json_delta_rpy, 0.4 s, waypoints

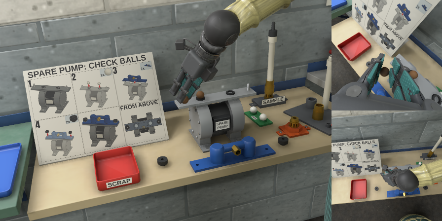R 557 306 1010, 44 34 -83, 53 -85 -7, 23. Camera -312 551 1406, 87 -19 -45, -25 -96 -8

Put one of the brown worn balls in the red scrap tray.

{"arm": {"position": {"x": -13.7, "y": 130.6, "z": -61.1}, "rotation": {"roll": 2.0, "pitch": -0.4, "yaw": 9.8}, "grip": 0.12}}
